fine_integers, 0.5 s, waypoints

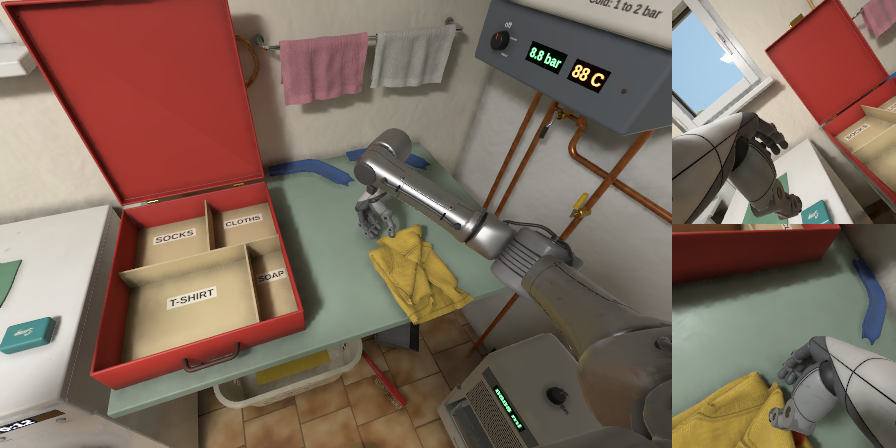R 640 -241 52, -44 -33 -84, 66 51 -55, 43, tips 14 21 134, 25 81 135, 7 81 135, -12 81 132. L 461 482 252, 42 6 -91, -90 -11 -42, 70, tips 12 -8 134, 25 -94 136, 7 -94 136, -11 -94 132. Base. Head -12 46. Camera 134 -14 648, 68 -14 -72, -20 -98 0
64050,-24068,5233,-12264,-24995,7415,4333,1376,2118,13391,2453,8078,13533,694,8065,13534,-1157,8089,13171,46088,48222,25236,-20910,18405,-4023,6951,1161,-782,13366,2509,-9355,13557,664,-9351,13554,-1147,-9431,13168,0,0,0,-2024,8007

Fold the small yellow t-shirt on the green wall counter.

62829,-24967,3236,-12302,-25044,7360,4318,1410,2180,13395,2450,8083,13531,691,8070,13531,-1154,8095,13169,46073,48202,25255,-20897,18428,-4022,6923,1149,-781,13360,2506,-9319,13557,658,-9363,13555,-1142,-9393,13167,3,1,5,-2020,8008
